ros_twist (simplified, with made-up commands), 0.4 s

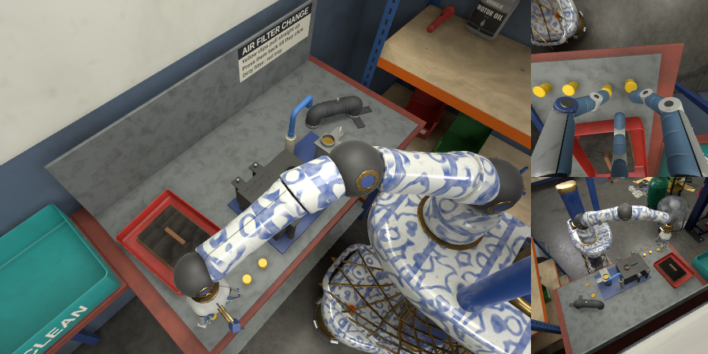R 357 534 905, 1 -2 -100, 56 83 -1, 34, tips 0 -25 147, 21 12 146, -22 13 146. Base. Camera 161 575 1725, 36 -39 -85, -73 -69 1

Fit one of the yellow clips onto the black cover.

twist: {linear: {x: -0.015, y: 0.054, z: -0.020}, angular: {x: 0.00, y: 0.00, z: 0.15}}
gripper: {position: 0.034}
thumb: {thumb_x: 0.000, thumb_y: 0.000, thumb_z: 0.000}
index: {index_x: 0.000, index_y: 0.000, index_z: 0.000}
middle: {middle_x: 0.000, middle_y: 0.000, middle_z: 0.000}
cmd_vel: {linear: {x: 0.000, y: 0.000}, angular: {z: 0.000}}
